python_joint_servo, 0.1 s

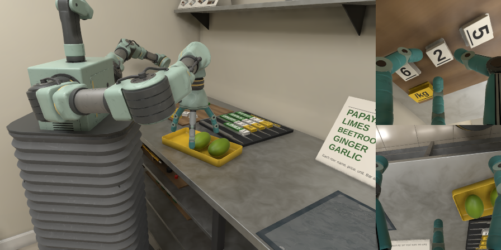R joints 100 31 -82 110 -120 122 128, 440 -110 188, 0 0 -100, 0 100 0, 142, tips 0 -82 147, 71 41 147, -71 41 147. L joints 30 106 -65 64 -83 79 -115, 185 781 56, 0 0 -100, 67 -74 0, 52, tips 0 34 146, 29 -17 146, -29 -17 146. Torso joints 343. Base. Camera 495 -906 523, -9 93 -36, 100 9 0
right.servo_j([1.739, 0.537, -1.436, 1.919, -2.096, 2.137, 2.243])
right.gripper.move(0.142)
right.move_thumb(0.000, -0.082, 0.147)
right.move_index(0.071, 0.041, 0.147)
right.move_middle(-0.071, 0.041, 0.147)
left.servo_j([0.528, 1.850, -1.142, 1.115, -1.449, 1.382, -2.005])
left.gripper.move(0.052)
left.move_thumb(0.000, 0.034, 0.146)
left.move_index(0.029, -0.017, 0.146)
left.move_middle(-0.029, -0.017, 0.146)
torso.move(0.343)
base.move(0.000, 0.000, 0.000)

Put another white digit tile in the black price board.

left.servo_j([0.539, 1.820, -1.190, 1.111, -1.424, 1.323, -1.985])
left.move_index(0.030, -0.017, 0.147)
base.move(0.000, 0.000, 0.001)
